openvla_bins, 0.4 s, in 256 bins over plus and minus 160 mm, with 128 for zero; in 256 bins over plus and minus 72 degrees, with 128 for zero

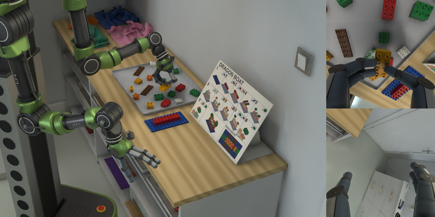R -72 219 1697, 68 72 11, 61 -47 -64, 126, tips 0 -75 146, 12 74 147, -12 74 147. L 8 -118 2406, 0 82 57, 82 32 -47, 14, tips 0 16 129, 12 -15 131, -12 -16 131. Base. Camera 2106, 0 -83 -56

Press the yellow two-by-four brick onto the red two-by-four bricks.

128 128 128 128 128 128 255 128 128 128 128 128 128 128 128 128 131 175 50 128 154 146 0 128 128 128 128 128 128 128 128 128 128 128 128
